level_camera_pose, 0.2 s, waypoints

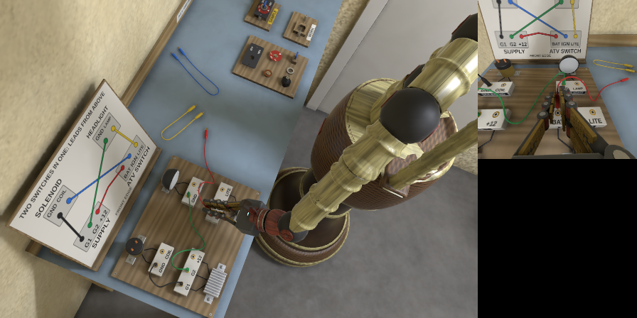R 87 1146 326, -75 58 32, 36 -4 93, 9. Base. Camera 2127, 14 91 39, 99 -15 0
R522786332425558532536496593009 B500500500

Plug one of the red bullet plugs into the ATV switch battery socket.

R522788331425558531536496593000
